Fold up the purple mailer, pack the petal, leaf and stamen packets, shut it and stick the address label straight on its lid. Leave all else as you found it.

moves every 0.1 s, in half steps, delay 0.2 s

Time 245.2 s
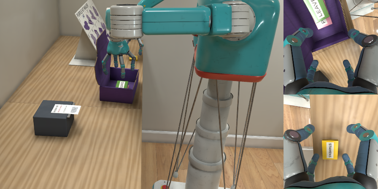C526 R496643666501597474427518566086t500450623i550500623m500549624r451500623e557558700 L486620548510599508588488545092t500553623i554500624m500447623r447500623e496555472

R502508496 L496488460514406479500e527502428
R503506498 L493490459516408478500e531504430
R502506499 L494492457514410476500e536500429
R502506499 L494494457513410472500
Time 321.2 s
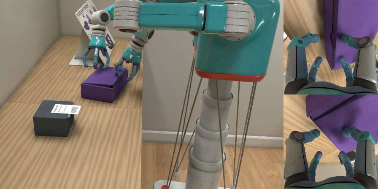C526 R456633588493589454508455411062t500463623i539500623m500538623r463500623e515566654 L490636573466594509418476448062t500538623i538500623m500462623r462500623e495557504

L502518499e501504504
Le501504504
L502508499
L502508499498500497500
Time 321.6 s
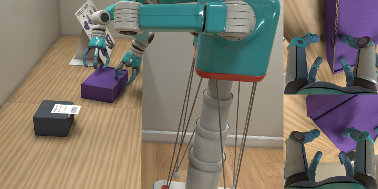C526 R456633588492589454509455411062t500463623i538500623m500538623r463500623e515566654 L490639573466593509419475448062t500538623i538500623m500462623r462500623e495558504

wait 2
R497490500 L502494499
R496480501 L502480499
R497466505 L503462498498500497500
R499456508 L505448493499500496500
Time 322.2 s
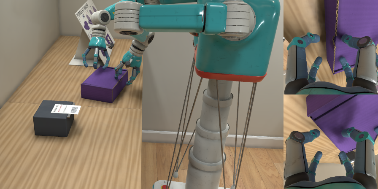C526 R455632588492589454509455411062t500463623i538500623m500538623r463500623e515565654 L490638573467594509418476448062t500538623i538500623m500462623r462500623e495557504

R502448509 L505444491499500496500
R503450508 L504450492499502496500
R504466505 L503468495
R502486503 L503486498499500498500
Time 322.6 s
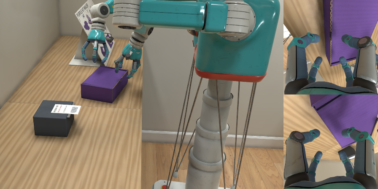C526 R455622589492589454509455411062t500463623i538500623m500538623r463500623e515560657 L491628571469595508418478448062t500538623i538500623m500462623r462500623e494551500

hold
hold
B500500501
B499500508
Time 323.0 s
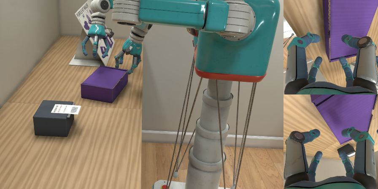C526 R455620590492589454509455411062t500463623i538500623m500538623r463500623e515559658 L491625571470595508417478448062t500538623i538500623m500462623r462500623e494550500

B498500521
R503498498 B498500536
L502498496 B497501549
R500498497 B495503559
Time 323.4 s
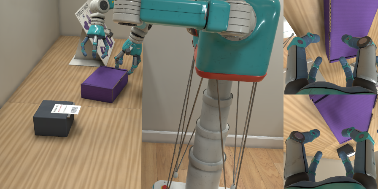C526 R454620585494588454512455412062t500463623i538500623m500538623r463500623e511559654 L491625568470595506419478445062t500538623i538500623m500462623r462500623e498550496

R499498498 B495505568
B495507573
R500498497 B495509574
B495511573
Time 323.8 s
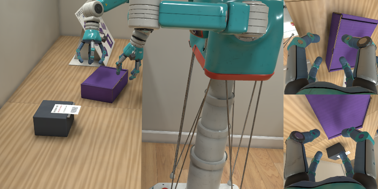C526 R454620563502588453527455415062t500463623i538500623m500538623r463500623e496559640 L493625552469595501430478432062t500538623i538500623m500462623r462500623e513550482

B496514568
B497517559
L500498500 B498519548
R500498503 B499521534
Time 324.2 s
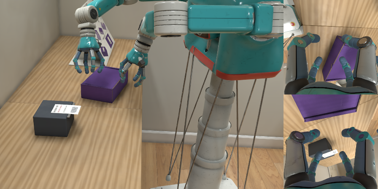C526 R457620538511589455543455422062t500463623i538500623m500538623r463500623e485559623 L498625535470595495444478420062t500538623i538500623m500462623r462500623e530550471

B501522521
hold
hold
hold
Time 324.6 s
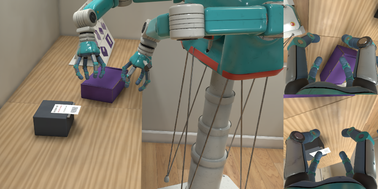C526 R460620529515589456549455426062t500463623i538500623m500538623r463500623e482559617 L501625529470595493451478416062t500538623i538500623m500462623r462500623e537550468

R502496503 L502496503
hold
R500498500
hold
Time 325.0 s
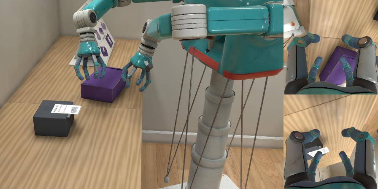C526 R460620529515589456549455426062t500463623i538500623m500538623r463500623e481559617 L501625529470595493451478416062t500538623i538500623m500462623r462500623e537550468

hold
B500500500
Le502524496
Le508552484
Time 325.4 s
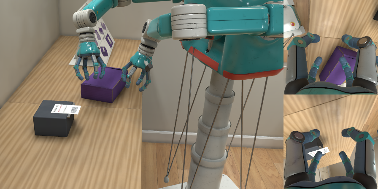C526 R460620529515589456549455426062t500463623i538500623m500538623r463500623e482559617 L501625529470595493451478416062t500538623i538500623m500462623r462500623e537550468

R498498504 L501498502e510570487
R495500504 Le513574490
R501496504 Le517576492
R507494502 Le517576499
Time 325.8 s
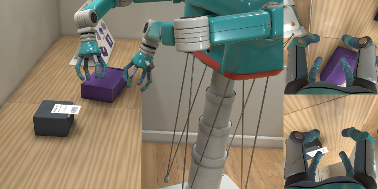C526 R460620529515589456549455426062t500463623i538500623m500538623r463500623e482559618 L501626529470595493451479415062t500538623i538500623m500462623r462500623e539563465

R503496498 L503498500e518570504
Le514548504
R500498497 L500498497
hold
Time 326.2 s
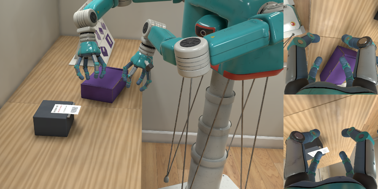C526 R460620529515589456549455426062t500463623i538500623m500538623r463500623e481559617 L501625529470595493451479416062t500538623i538500623m500462623r462500623e542577465

hold
hold
R492500496498500504500 L485500484495522504500t500497500i496500500m500503500r504500500
R483502491496502511500 L467502465491548507500t500488500i488500500m500512500r512500500
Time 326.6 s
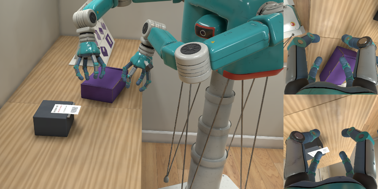C526 R460620529515589456549455426062t500463623i538500623m500538623r463500623e481559617 L501625529470595493451478416062t500538623i538500623m500462623r462500623e542577465

R472504484494502515500 L452502446484570512500t500488500i488500500r512500500
R464506480492502519500 L443502433480584516500t500497499i494500499m500505499r506500499
R456510476492504522500 L436504428473592521500t500489496i483500494m500516494r517500494
R452510471491504525500 L436504428470592523500t500498499i496500499m500503499r504500499
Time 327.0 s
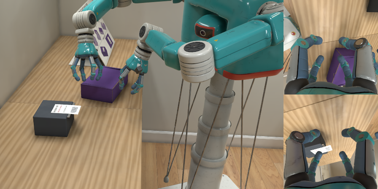C526 R454621526507588453552457427062t500463623i538500623m500538623r463500623e482560615 L492626521462592499424468444042t500527623i528500623m500471623r472500623e546572455

R449510471490504526500 L436502428466590524500t500491498i488500496m500512497r512500496
R451510473489504524500 L437502430463588527500t500503502i505500503m500496503r495500503
R456510476490504523500 L437504430461586531500t500499500i498500500m500503500r503500500e514472476
R461508480492504522500 L440504433459580532500t500504502i507500503m500494503r493500503e511472481
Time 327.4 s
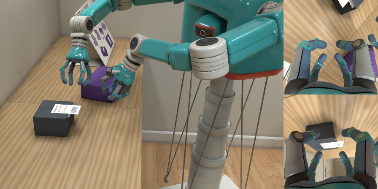C526 R443624520490584447558461428062t500463623i538500623m500538623r462500623e483563609 L477627505449585508415448511027t500521621i518500620m500481620r482500620e551565446

R472504484492504516500 L451502444464566528500
R481504489496502511500 L465500462473548521500
R491498495 L481496479486524511500m500498500
L495496494495508504500r499500500
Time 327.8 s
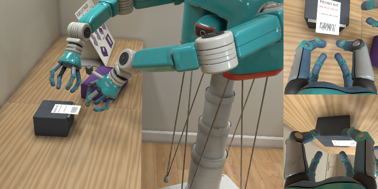C526 R435626516477579442561465429062t500463623i538500623m500538623r462500623e484566606 L465629492438577517448444564035t500525623i524500623m500476623r476500623e553561444

R501496502
hold
R502500499 L500500503
R501518492 L486510508
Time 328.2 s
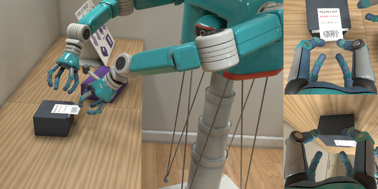C526 R434626515476578442561466429062t500463623i538500623m500538623r462500623e485566605 L463628490437575518455445570036t500525623i525500623m500475623r475500623e552560444

R500536484 L468522515
R502540486 L458526518
R501534492 L457520513
R502526496498500501500 L463510508
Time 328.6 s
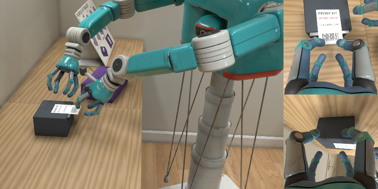C526 R434631513476578443561466429062t500463623i538500623m500538623r462500623e487571600 L458632492437575518455445570037t500525623i525500623m500475623r475500623e548564449

R503520500 L471502502
R502512503 L484500500
Rm500499501
L500498500
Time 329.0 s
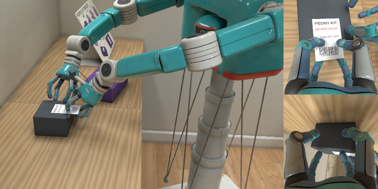C526 R434636512476577441561465429063t500463623i538500623m500539622r462500623e489574599 L451634494437575518455445570037t500525623i525500623m500475623r475500623e544566456

hold
hold
Rm500497502 Li501500500
hold
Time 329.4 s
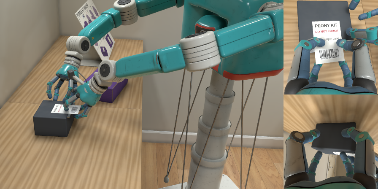C526 R434636512476577441561465429064t500463623i538500623m500540622r462500623e489574599 L450635494437575518455445570037t500525623i525500623m500475623r475500623e544566456

L500500497
Rm500497501
hold
Rm500496501
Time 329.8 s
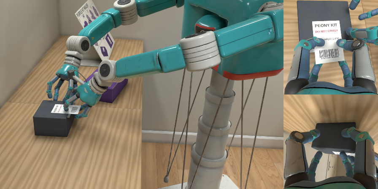C526 R434636512476577441561465429063t500463623i538500623m500539623r462500623e489574599 L451635494437575518455445570037t500525623i525500623m500475623r475500623e544566456

hold
L500498500t500495500i495500500m500504500r505500500
L502496499
L503496500t500495500i494500500m500505500r505500500
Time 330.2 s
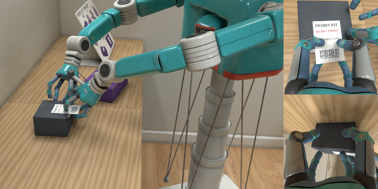C526 R434636512476577441561464429062t500463623i538500623m500539623r462500623e489574599 L451635494437575518455445570036t500525623i526500623m500475623r475500623e544566456

L503496500t500495500i494500500m500505500r506500500
L503494500t500495500i494500499m500505500r505500500
L503494500t500495500i493500499m500505500r506500500
Rm500496500 L503494500t500495500i493500499m500505500r506500500
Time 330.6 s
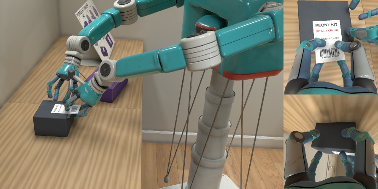C526 R434636512476577441561464429062t500463623i538500623m500538623r462500623e489574599 L451634493437575518455445570024t500518623i521500624m500480623r481500623e545565455

L503494500t500495500m500505500r506500500
L503494500t500495500i495500500m500505500r506500500
L503494500t500495500i495500500m500505500r506500499
L502494499t500495500i495500500m500505500r506500499
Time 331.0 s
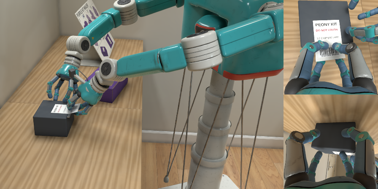C526 R434636512476577441561464429062t500463623i538500623m500538623r462500623e489574599 L452633494437575518454445570013t500512623i514500623m500486623r488500624e545565454

L502494499t500495500i495500500m500505500r506500500
L503496498t500500499i495500500m500506500r501500500
Lt500501499i499500500m500506500r501500499
L500494500t500494497i493500496m500506496r509500495
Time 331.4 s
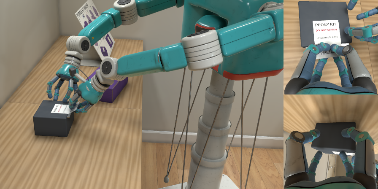C526 R434636512476577441561464429062t500463623i538500623m500538623r462500623e489574599 L452632494437575518455445570004t500508624i510500624m500491624r491500625e545564454

L496484501t500485493i482500488m500518488r522500487
Rm500496501 L493474501t500481489i475500482m500524481r527500481
L489466499m500523483
L486460498i478500484e492474506
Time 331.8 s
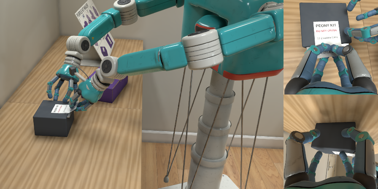C526 R434636512476577441561464429062t500463623i538500623m500538623r462500623e489574599 L452630494437575518454445570000t500506623i507500623m500493623r493500623e545563454

L484456500
Rm500495500 L488456501i478500484
L493454501
R503502500 L494462499
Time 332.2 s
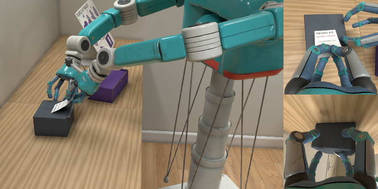C526 R434636512476577441561465429062t500463623i538500623m500538623r462500623e489574599 L449622494437575518455445570000t500506623i507500622m500494623r494500623e544557454

R501484504
R501462512
R500438520m500499500 L504496502
R503436520m500503500
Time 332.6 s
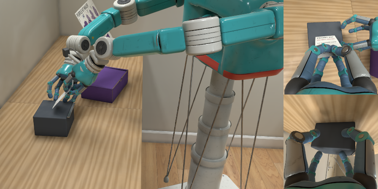C526 R434634513476578442561465429059t500463623i538500623m500535623r462500623e487571601 L448617493437575518454445570000t500506623i507500622m500494623r494500623e544555454

R502448516
R501468512m500503500
hold
R502494503
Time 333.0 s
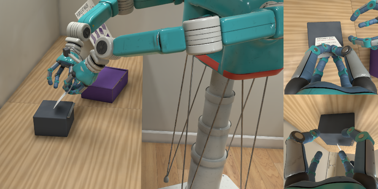C526 R434622516476578442562466429060t500463623i538500623m500536623r462500623e484563608 L448616493437575518454445570000t500506623i507500622m500494623r494500623e544555454

R503496500
hold
Lm500521484
hold
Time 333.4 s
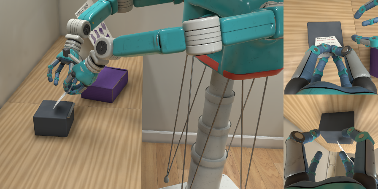C526 R434622517476578442562466429061t500463623i538500623m500537623r462500623e483563608 L448616493437575518454445570000t500506623i507500622m500494623r494500623e544555454

L501496502
hold
hold
R508496519503500495500t500505500i495500500m500495500r508500500 L511496527504506505500
